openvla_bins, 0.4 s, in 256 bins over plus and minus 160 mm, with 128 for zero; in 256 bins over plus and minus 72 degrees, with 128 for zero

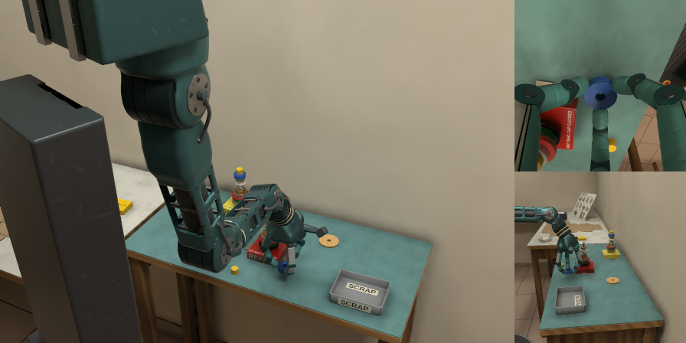R 72 239 1400, 1 87 49, -73 34 -59, 31, tips 0 -23 152, 20 12 152, -22 13 152. Base. Camera 949, -2 -87 -50

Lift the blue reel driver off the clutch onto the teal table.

129 142 136 128 125 127 27 128 128 128 128 128 128 128 128 128 128 128 128
